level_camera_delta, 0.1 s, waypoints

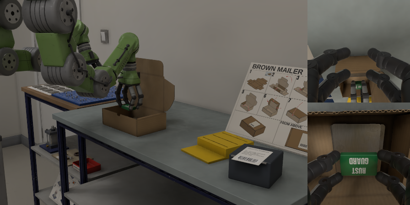R -105 374 1526, -2 100 3, -66 -3 75, 51, tips 19 -33 147, 18 34 147, -18 33 146, -18 -33 146. L -267 308 1695, 31 92 -23, 74 -9 66, 23, tips 19 20 146, 18 -20 146, -18 -20 146, -18 20 146. Base. Camera 462, 0 23 97, 100 1 0

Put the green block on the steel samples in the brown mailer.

R500525500501500500485t500509499i500487497m500488498r500512498 L501500500501499500500t500500500i500500500m500500500r500500500 B501500500
